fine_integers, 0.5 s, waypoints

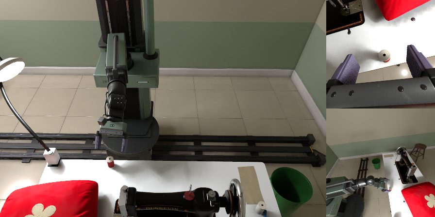R 634 45 92, 80 -9 -60, -11 -99 0, 94. Camera 1251 259 907, -72 -1 -69, -1 100 0
63403,4452,9190,27597,-1517,13849,9400

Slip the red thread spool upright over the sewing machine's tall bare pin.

63385,4456,3003,27516,-1534,14016,9400
